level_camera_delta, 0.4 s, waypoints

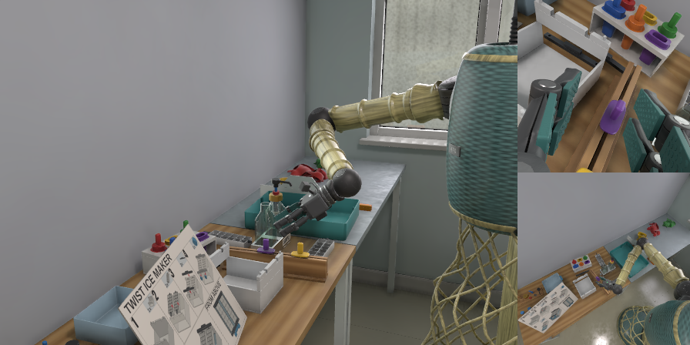R 66 570 1457, -82 57 4, 5 1 100, 52. Camera 1545, 0 27 96, 100 1 0

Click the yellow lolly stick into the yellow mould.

R586537494501531499500
